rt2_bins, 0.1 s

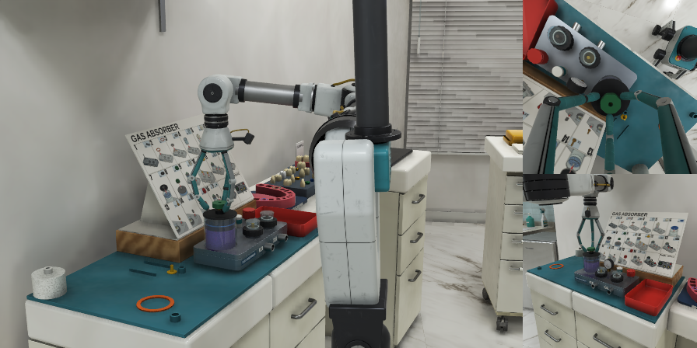R 395 -534 164, -1 0 -100, 20 98 0, 46, tips 0 -29 199, 25 15 199, -26 14 200. Base. Camera -52 1100 665, 19 -95 -24, -98 -20 -1

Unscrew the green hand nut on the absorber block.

0 128 128 128 128 128 86 191 128 129 128 128 127 128 129 128 128 128 128 128
